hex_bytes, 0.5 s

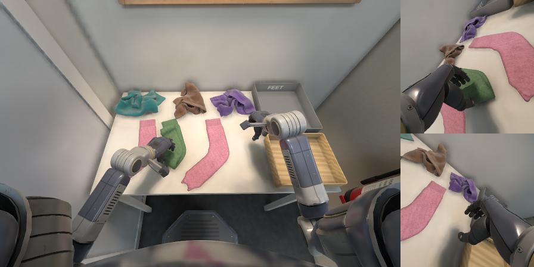R 218 565 365, 0 100 0, -1 0 100, 50, tips 15 14 125, 21 79 126, 4 79 125, -13 80 122, -27 82 110. L -141 644 294, 4 99 9, -45 10 -89, 45, tips 15 -17 124, 21 -76 126, 4 -77 125, -13 -77 122, -28 -79 109. Base. Head 0 58. Camera 1509, 0 85 53, 100 0 0

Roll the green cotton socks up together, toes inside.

7FC7FF8018008008007A680080080080080080080080080080080080080080080080585A7F890580C800872800800800800800800800800800800800800800800800800800800800800
